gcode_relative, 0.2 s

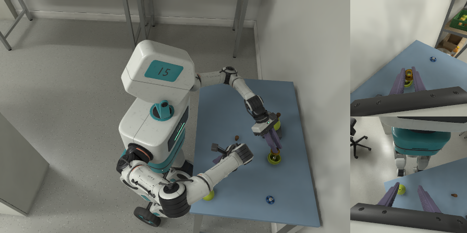R 331 -59 209, -38 5 -92, 12 99 1, 64. L 572 197 151, 66 -27 -70, -38 -93 1, 23. Base. Camera 422 -556 1294, -27 51 -81, 90 43 -3

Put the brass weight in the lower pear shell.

T2 G91 G1 X9.9 Y11.4 Z-0.1 A0.2 B0.0 C5.3 S1.4
